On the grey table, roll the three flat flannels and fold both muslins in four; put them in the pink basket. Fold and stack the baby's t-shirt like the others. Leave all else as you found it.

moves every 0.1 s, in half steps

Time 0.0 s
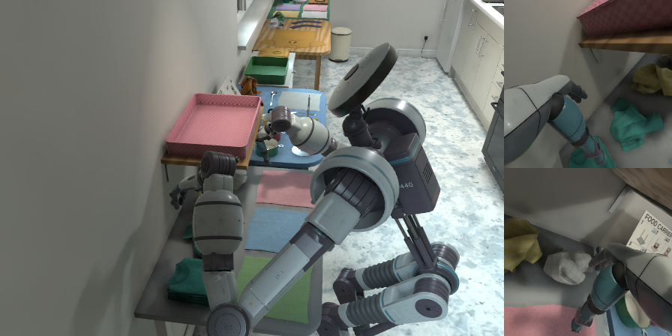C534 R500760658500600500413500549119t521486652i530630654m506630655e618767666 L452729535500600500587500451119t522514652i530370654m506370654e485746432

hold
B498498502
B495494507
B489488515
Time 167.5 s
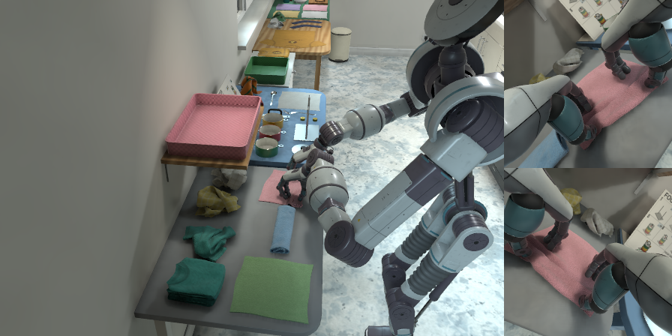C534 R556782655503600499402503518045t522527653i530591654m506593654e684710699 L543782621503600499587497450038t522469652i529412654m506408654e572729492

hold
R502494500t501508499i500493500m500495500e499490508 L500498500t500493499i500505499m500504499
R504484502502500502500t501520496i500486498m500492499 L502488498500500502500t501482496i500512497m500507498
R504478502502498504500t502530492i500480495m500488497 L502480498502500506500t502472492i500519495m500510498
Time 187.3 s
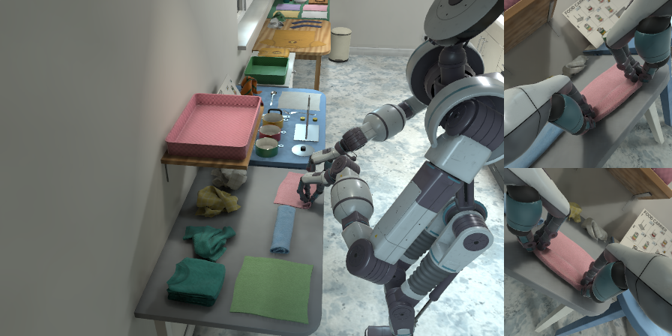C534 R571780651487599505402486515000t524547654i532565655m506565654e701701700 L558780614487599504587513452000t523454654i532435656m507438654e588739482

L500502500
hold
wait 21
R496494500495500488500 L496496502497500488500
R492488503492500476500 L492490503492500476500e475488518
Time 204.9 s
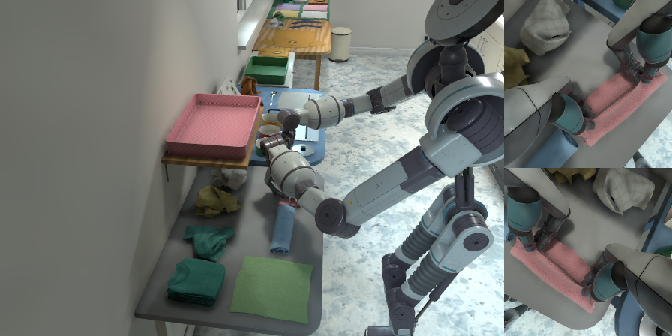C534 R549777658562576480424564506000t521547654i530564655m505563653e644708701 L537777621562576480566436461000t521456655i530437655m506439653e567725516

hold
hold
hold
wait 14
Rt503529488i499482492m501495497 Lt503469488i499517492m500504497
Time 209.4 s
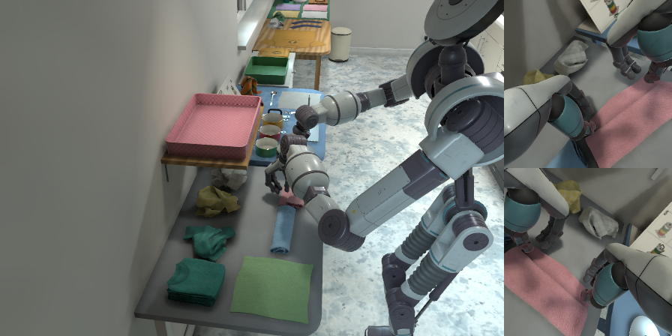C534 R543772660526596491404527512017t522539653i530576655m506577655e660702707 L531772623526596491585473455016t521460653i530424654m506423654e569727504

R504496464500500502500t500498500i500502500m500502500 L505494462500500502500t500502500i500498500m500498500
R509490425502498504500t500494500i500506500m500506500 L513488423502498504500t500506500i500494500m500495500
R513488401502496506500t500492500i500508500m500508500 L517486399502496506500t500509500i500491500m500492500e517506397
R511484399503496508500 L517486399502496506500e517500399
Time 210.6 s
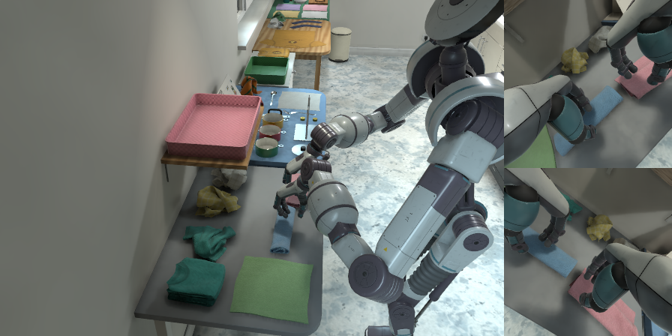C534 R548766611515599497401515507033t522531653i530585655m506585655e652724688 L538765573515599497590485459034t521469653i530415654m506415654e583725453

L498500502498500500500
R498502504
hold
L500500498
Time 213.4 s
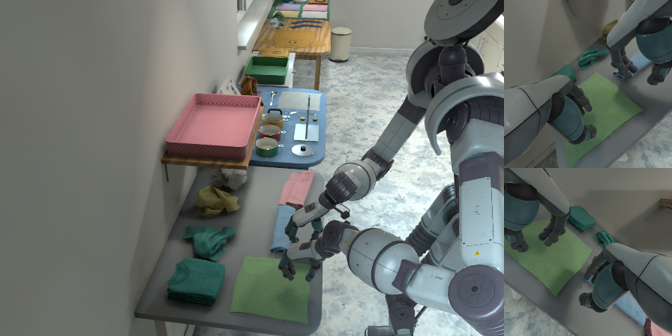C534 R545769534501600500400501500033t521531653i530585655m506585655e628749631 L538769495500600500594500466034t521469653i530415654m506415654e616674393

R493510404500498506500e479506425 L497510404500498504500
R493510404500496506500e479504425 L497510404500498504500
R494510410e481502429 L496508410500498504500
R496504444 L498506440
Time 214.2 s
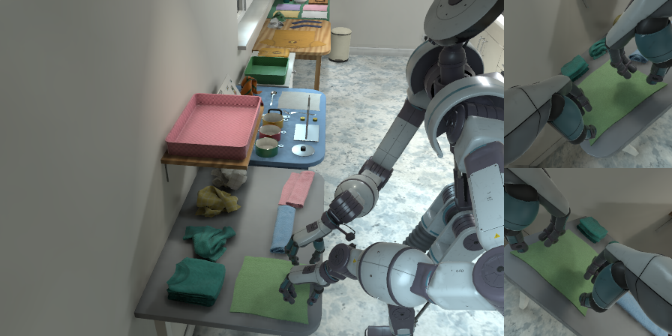C534 R544771514497600500400497498033t522531653i530585655m506585655e623749614 L537770476497600500594503467034t521469653i530415654m506415654e622656387

hold
hold
R504516500 L504516500500498500500
R506532502500498500500 L508532499
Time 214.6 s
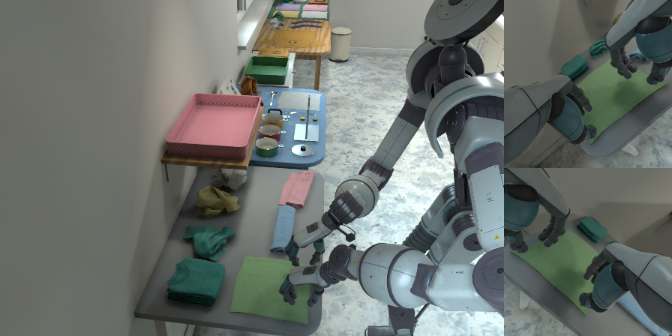C534 R544772514497600500400497498033t522531653i530585655m506585655e624749614 L538772475497600500595503468034t521469653i530415654m506415654e622656387

R508542499 L512542499500498500500
R508536497500496500500 L510536497500498502500
R506528498500498500500 L506528498500498500500
R502520500 L502520498
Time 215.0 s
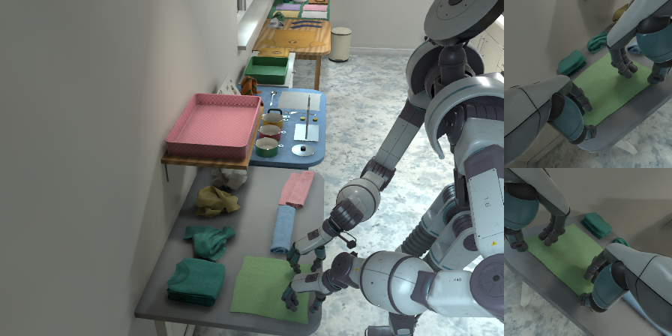C534 R545779514497600500400497497033t522531653i530585655m506585655e627750615 L539779475497600500595503469034t521469653i530415654m506415654e622661388

R500514500 L500514500
R500514500e498498506 L500514500
R500512500500500498500 L500512500
R500510500 L500512500
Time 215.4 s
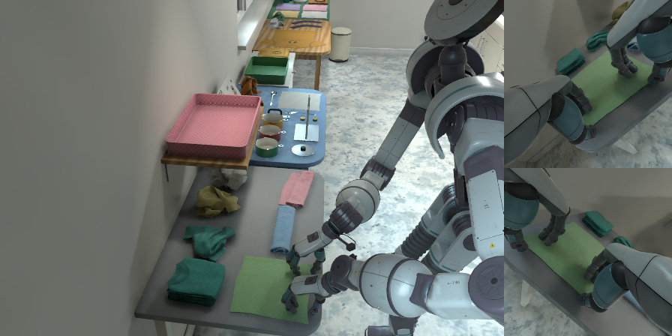C534 R545782514497600500400497497033t522531653i530585655m506585655e627750616 L539782475497600500595503469034t521469653i530415654m506415654e622664389

R500508500
hold
hold
Ri500501500 L500502500
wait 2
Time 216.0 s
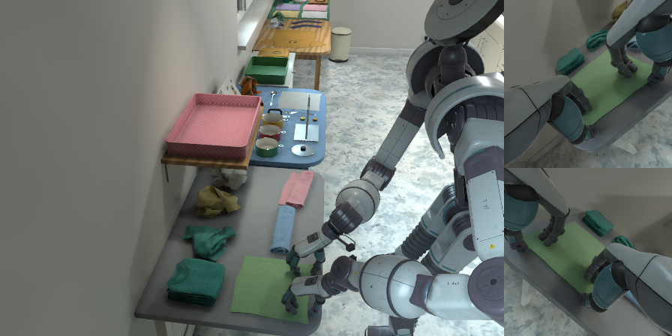C534 R545782514497600500400497497033t521531653i530585654m506585654e627750616 L539782475497600500595503469034t521469653i530415654m506415654e622664389

Rm500501500 L500502502
L500502502500500498500
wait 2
L500504500
R500502500
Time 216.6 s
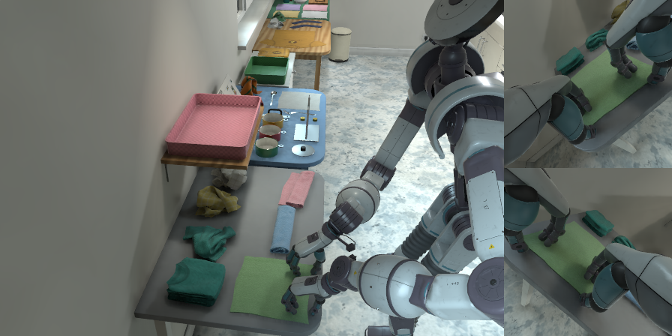C534 R545782514497600500400497497034t521531653i530585654m506585654e627750616 L539782475497600500595503469034t521469653i530415654m506415654e622665389

L500504500i500499501m499499501
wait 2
Rt500503500i500497500m500497500 L500506500t501496500i500503500m500503500
Rt500504500i500496500m500496500 Li500506500m500505500
Ri500495500m500495500 Lt500496500i500507500m500505500
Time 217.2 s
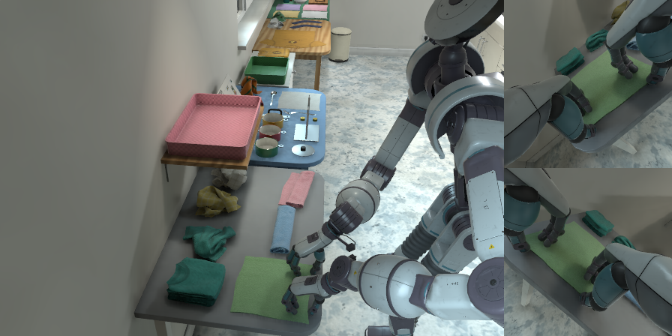C534 R545782514497600500400497497028t522534653i530583655m506583654e627750616 L539782475497600500595503469027t521466653i530418655m505418655e622665389

Rt500503500i500495500m500495500 Lt500496500i500507499m500505500
Rt500503500i500495500m500495500 Li500507499m500505500
Rt500503500i500495500m500495500 Lt500497500i500507500m500505500
Rt500503500i500495500m500495500 Lt500496500m500505500
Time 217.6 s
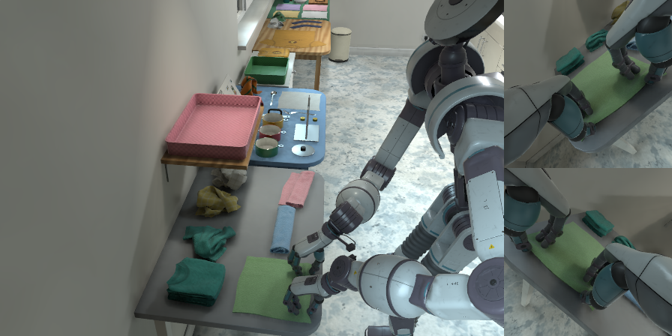C534 R545782514497600500400497497019t522537653i530577655m506577654e627750616 L539782476497600500595503469017t521463653i529425655m505425654e622665389

Rt500503500i500494500m500495500 Lt500496500i500506500m500505500
Rt499503500i500494500m500495500 Lt500496500i500508499m500505500
Rt499504500i500494499m500495500 Lt500496500i500508499m500505500
Ri500493499m500495500 Lt500496500i500507499m500505500
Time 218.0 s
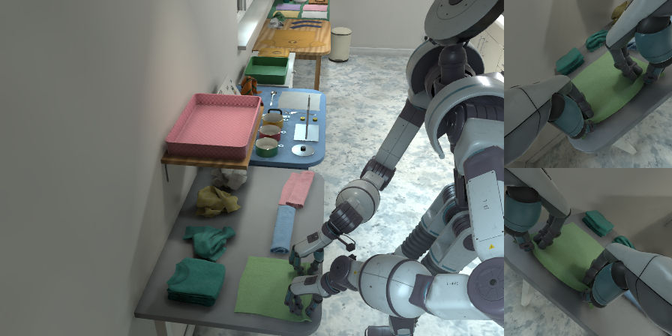C534 R545782514497600500400497497009t521541653i530570655m506571654e627750616 L539782476497600500595503469007t522459653i529432655m505431655e622665389

Rt500504500i500494500m500495500 L502506498t500495500i500501499m500505500
Rt500504500m500495500 Lt500494500m500505500
Rt500504500i500494500m500495500 Lt499493500m500506500
Rt500505500i500493499m500495500 Lt499492499m500501499
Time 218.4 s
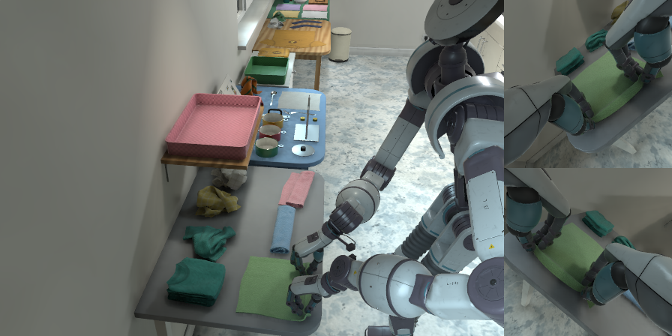C534 R545782514497600500400497497001t521543654i530566656m506565655e627750616 L539782476497600500595503469001t522455654i529432654m505435655e622665389

Rt500506500m500495500 Lt499491499i500499500
Rt500504499m500498499 Lt499491499
Rt501516495i499488496m500494497 Lt499491499
Rt503528490i498480492m501490495 Lt501486495i500507498m501505499
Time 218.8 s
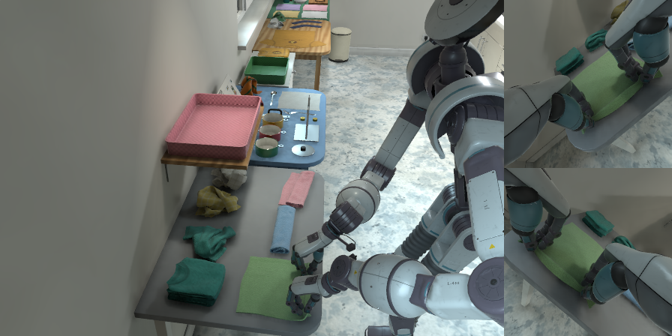C534 R545782514497600500400497497000t521544654i530564655m506563655e627750616 L540782476498600500595502469000t522451655i529430655m505433655e622665389

Rt504535485i498475489m501488494 Lt502474489i500515494m501509496
Lt504465484i499522491m501513494
hold
hold
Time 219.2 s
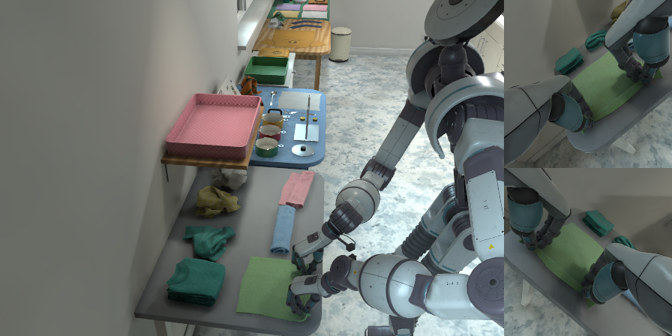C534 R545782514497600500400497497000t521545654i530562655m505561654e627750616 L540782476497600500595503469000t520450654i526433654m505435654e622665389

Lt505466485
hold
Rt504535485
hold
R498500502500500496500 L498502496500498496500
R496490502499500490500 L496492496499498490500
R492482503499500484500 L494484496497500484500
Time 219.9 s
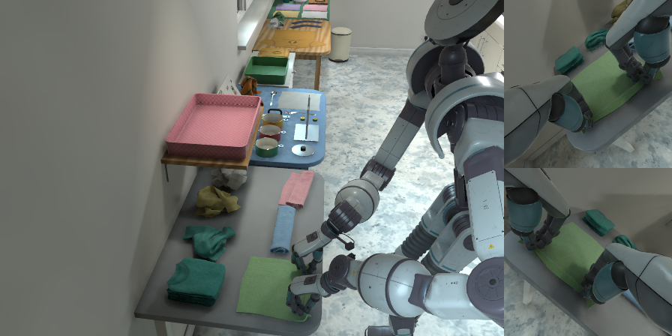C534 R545781514500600500400500497000t521545654i530562655m505561654e626750615 L540782476500600500595500470000t520450654i526433654m505435654e622664389

R492478501497500482500 L492478497497500482500
R490482503496500478500 L488480499496500478500
R486486503496500474500 L484484499496500474500
R480486503496500470500 L480486501496500470500
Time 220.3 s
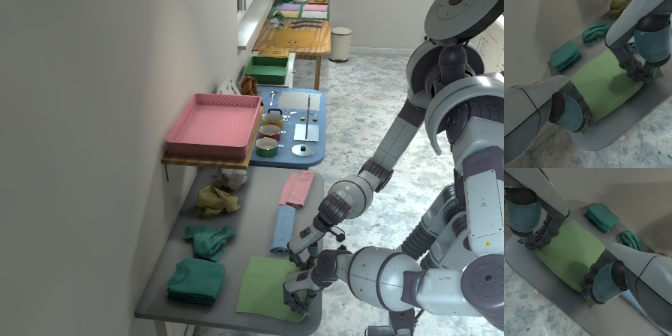C534 R544778514515599497401515496000t521545654i530562655m505560654e622749611 L538778476515599498594485469000t520450654i526433654m505435654e618664390

R478488504496500470500 L478488502496500470500
R482490503498500476500 L480490501496500476500
L490494501497500486500e480508507
hold
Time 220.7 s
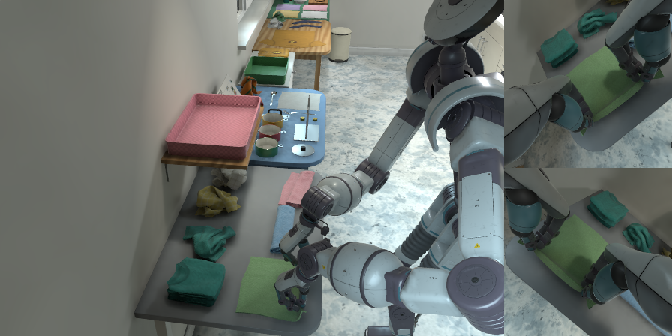C534 R541776514530595496405530496000t521545654i530562655m505560654e617747607 L536776476530595496590470470000t520450654i526433654m505436654e613668392

hold
L500500498
hold
hold
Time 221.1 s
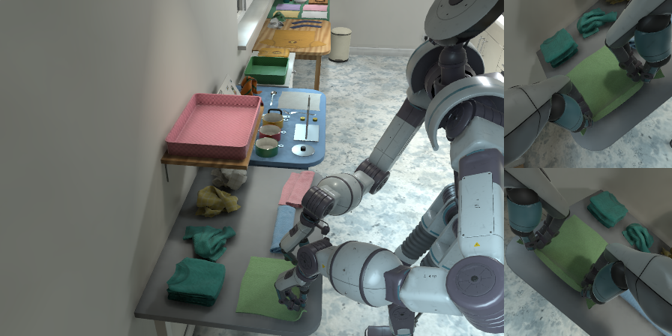C534 R541775514530595496405530496000t521545654i530562655m505560654e617747607 L536776476531595496590470470000t520450654i526433654m505435654e612667392

hold
hold
R490502503497500488500e482492495 L488500499499500488500
R478502504496500476500e465484486 L478502502496500478500
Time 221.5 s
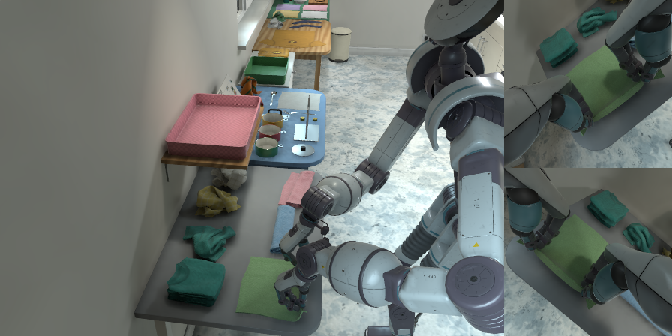C534 R541775514533594495405532496000t521545654i530562655m505560654e616747606 L536776476533594496590467470000t520450654i526433654m505435654e612668393

R468502506496500470500e447476490 L468502504496500470500
R468504506496500470500e440470500 L468504502496500470500
R470506506496500472500e437468510 L470506502496500472500
R474508506494500474500e439466512 L474510504494500474500
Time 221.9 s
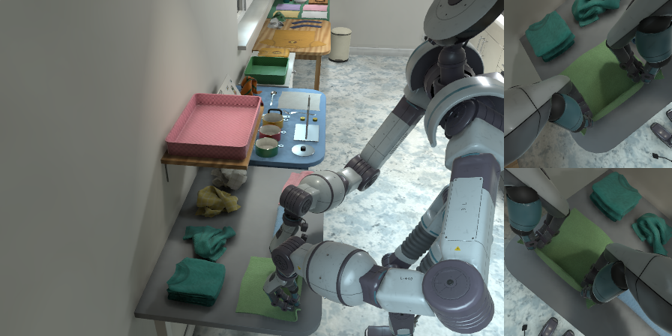C534 R536776515551586493414550495000t521544654i530562655m505560654e605741605 L530776476551586494581450471000t520451654i526433654m505436654e603676399

R476514506496500474500e443466512 L478514506494500474500
R476514506496500476500e447468510 L478514504496500476500
R484508503497500484500e466478506 L484510501
R494504502
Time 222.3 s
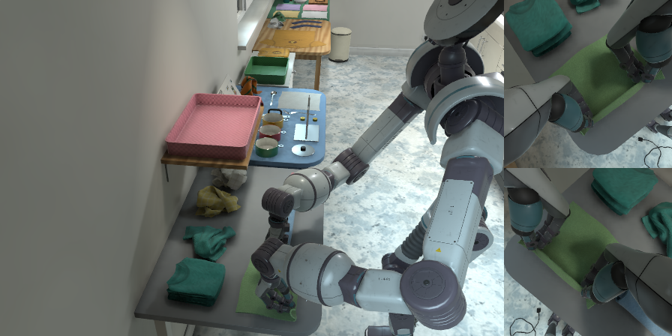C534 R532778516563577492423563493000t521544654i530562655m505560653e595735607 L526779477563577492573437472000t520451654i526433654m505436654e595684405

L502498498498500500500
hold
L502500500
hold
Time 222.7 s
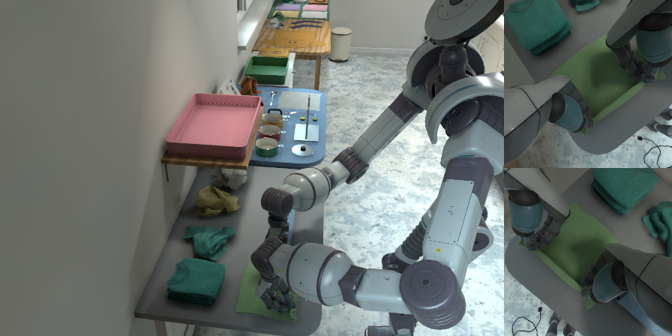C534 R532778515563577491423563493000t521544654i530562655m505560653e595735607 L527778477563577491573437473000t520451654i526433654m505436654e595684405

R496502502 L494500500
R488502503500500498500e484490505 L488502501500502498500
R478502506500500496500e472480508 L480502503500502496500
R472502506500500494500e468476508 L474502504500500494500
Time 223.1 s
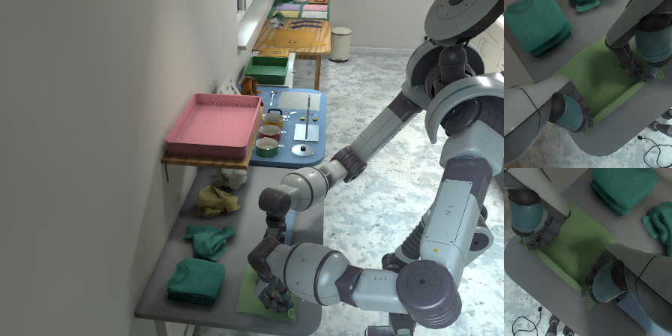C534 R530778516564576491424564493000t521544654i530562655m505560653e592733608 L525779478564576491572436472000t520451654i526433654m505436654e593685407

R474504506e474480506 L474500502
Re484488503 L486502501
R496500502500500498500
L502500498500500500500
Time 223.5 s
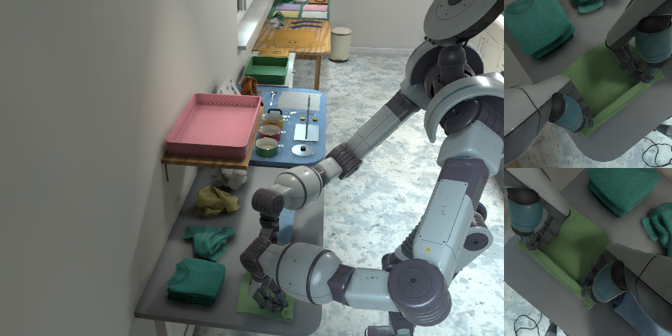C534 R527778516566574491425566493000t521544654i530562655m505560653e588730608 L521779478566575491570434473000t520451654i526433654m505436654e591687409

hold
hold
hold
Rt504534486i498479490m501492496 Lt505467485i503519492m502509495
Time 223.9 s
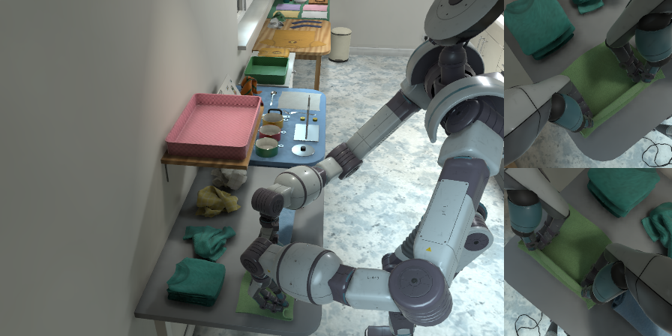C534 R527778516566574491425566493000t521544654i530562655m505560653e588730608 L522779478566575491570434472000t520451654i526433654m505436654e591687409

Rt502523491i499492496m501500498 Lt504479491i503511495m501503497
Rt501505497i499505499m501511500 Lt502499497i503498499m500493499
Rt500494499i499513499m501514500 Lt501510499i503490500m500488500
Rt500491500i500513499m500514501 Lt500512500i502490501m500488501
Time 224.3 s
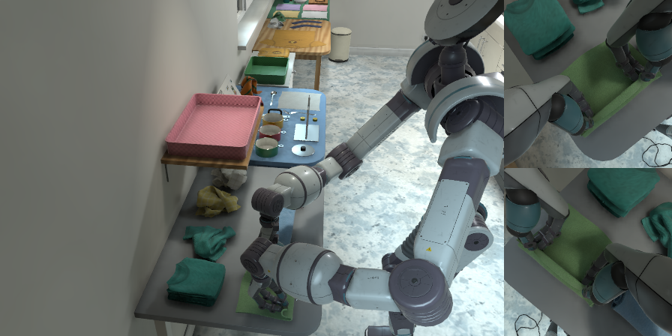C534 R527778516566574491425566493003t521546652i530569654m506570653e588730608 L522779478566575491570434473002t522452652i529430653m506429653e591686409

Rt500491501i500511500m500510501 Lt500511501i501492501m500493501
Rt500497501i500503501m500503501 Lt500504501i500498501
Lm500496501
Ri500498500 Lt500499500m500496502
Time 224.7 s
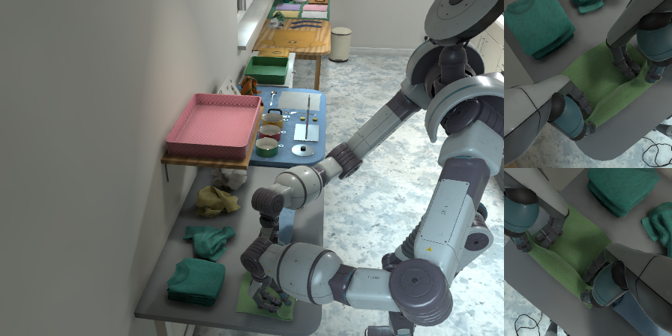C534 R527778517566574491425566493020t521538653i530578655m506578654e588730608 L522779478566575491570435473018t521462654i530422655m506424653e591686409

hold
Lm500496502
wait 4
R500502500 Lm500496502
R498502502
hold
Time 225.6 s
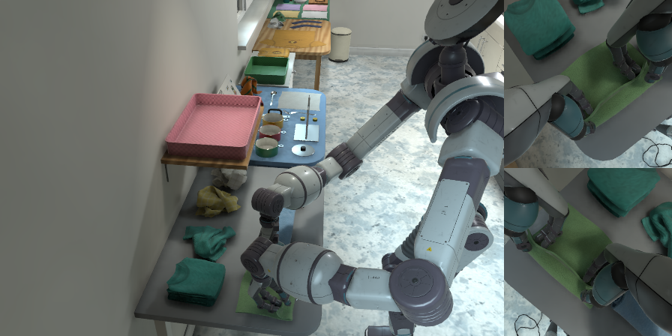C534 R527778517566574491425566493018t521538654i530577655m506577654e588730608 L522779478566575491571435473018t521461653i530423655m506423655e591686409

hold
hold
R494500500501500508500 L494500500500500506500m499496501
R486498501501500514500 L486500503501500512500
R484496501503500518500 L482498503503500516500m499496500
